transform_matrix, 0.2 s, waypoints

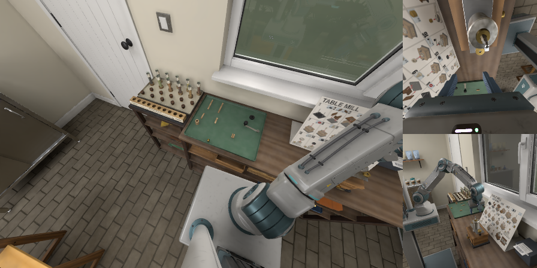R 439 -357 199, 6 44 -90, -99 11 -1, 61. Base. Camera -14 174 754, 47 18 -87, 35 -94 0
matrix: -0.093 -0.994 0.057 0.439 -0.891 0.109 0.442 -0.357 -0.445 -0.009 -0.895 0.199; gripper: 0.061
base: 0.000 0.000 0.000

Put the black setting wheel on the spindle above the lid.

matrix: -0.147 -0.986 0.078 0.467 -0.891 0.166 0.423 -0.298 -0.430 -0.007 -0.903 0.179
